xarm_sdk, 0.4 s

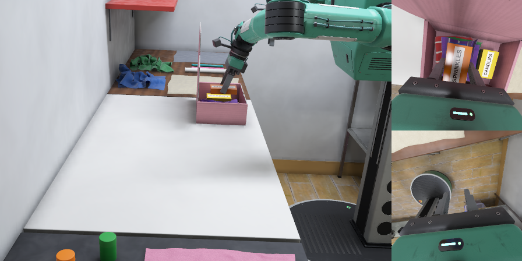R 324 -433 192, 0 0 -100, -1 -100 0, 36. L 565 45 111, 34 0 -94, 0 -100 0, 54. Base. Camera 688 1598 570, -2 -93 -38, -100 0 4
right.set_servo_cartesian([324.0, -433.3, 191.6, -180.0, -0.1, -0.4])
right.set_gripper_position(281)
left.set_servo_cartesian([565.3, 44.7, 111.0, -179.8, -19.8, -0.2])
left.set_gripper_position(419)
base.move(0.0, 0.0, 0.0)

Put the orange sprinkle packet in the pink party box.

right.set_servo_cartesian([324.0, -432.9, 191.7, -180.0, -0.2, -0.4])
left.set_servo_cartesian([566.0, 35.7, 103.6, -180.0, -20.0, -0.2])
left.set_gripper_position(399)
base.move(0.1, 0.1, 0.0)
